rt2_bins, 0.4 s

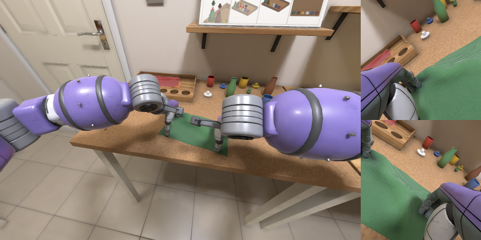R 505 -80 15, 0 0 -100, 98 -21 0, 52, tips 15 13 124, 21 80 125, 4 80 125, -13 81 121. L 568 94 16, 3 -1 -100, -99 15 -3, 89, tips 15 6 124, 21 -99 126, 4 -98 125, -12 -98 122. Base. Head 8 42. Camera 214 12 360, 74 10 -67, 14 -99 0

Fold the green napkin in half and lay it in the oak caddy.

0 128 128 128 128 128 128 115 128 128 128 128 128 129 129 128 129 128 128 128 128 128 130 128 128 128 21 128 127 128 128 128 128 128 128 128 128 128 128 128 128 128 128 128
